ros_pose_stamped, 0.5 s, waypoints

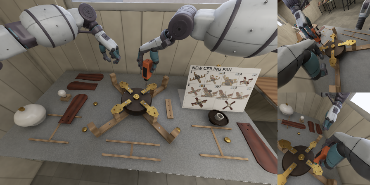R 683 43 303, 1 1 -100, 51 86 1, 36, tips 22 29 153, 34 85 154, 9 85 154. L 741 269 277, 0 -1 -100, 25 97 -1, 6, tips 24 -39 133, 26 -78 136, 9 -54 93. Base. Camera 215 13 619, 66 11 -75, 16 -99 0
right_pose: {position: {x: 0.6825, y: 0.0426, z: 0.3032}, orientation: {x: 0.263, y: 0.965, z: 0.006, w: 0.002}}
right_gripper: {position: 0.0361}
right_thumb: {thumb_x: 0.0220, thumb_y: 0.0287, thumb_z: 0.1529}
right_index: {index_x: 0.0339, index_y: 0.0851, index_z: 0.1545}
right_middle: {middle_x: 0.0093, middle_y: 0.0853, middle_z: 0.1541}
left_pose: {position: {x: 0.7407, y: 0.2691, z: 0.2770}, orientation: {x: 0.125, y: 0.992, z: -0.004, w: 0.002}}
left_gripper: {position: 0.0063}
left_thumb: {thumb_x: 0.0238, thumb_y: -0.0394, thumb_z: 0.1327}
left_index: {index_x: 0.0262, index_y: -0.0779, index_z: 0.1358}
left_middle: {middle_x: 0.0089, middle_y: -0.0541, middle_z: 0.0926}
base: {forward: 0.0000, left: 0.0000, turn_left: 0.000}

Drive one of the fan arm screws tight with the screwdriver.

right_pose: {position: {x: 0.6834, y: 0.0423, z: 0.2960}, orientation: {x: 0.263, y: 0.965, z: 0.005, w: 0.001}}
right_gripper: {position: 0.0212}
right_thumb: {thumb_x: 0.0249, thumb_y: 0.0547, thumb_z: 0.1459}
right_index: {index_x: 0.0319, index_y: 0.0721, index_z: 0.1515}
right_middle: {middle_x: 0.0084, middle_y: 0.0735, middle_z: 0.1503}
left_pose: {position: {x: 0.7422, y: 0.2690, z: 0.2768}, orientation: {x: 0.125, y: 0.992, z: -0.004, w: 0.002}}
left_thumb: {thumb_x: 0.0239, thumb_y: -0.0395, thumb_z: 0.1327}
left_index: {index_x: 0.0260, index_y: -0.0781, index_z: 0.1357}
left_middle: {middle_x: 0.0089, middle_y: -0.0542, middle_z: 0.0927}
base: {forward: 0.0001, left: 0.0000, turn_left: 0.000}
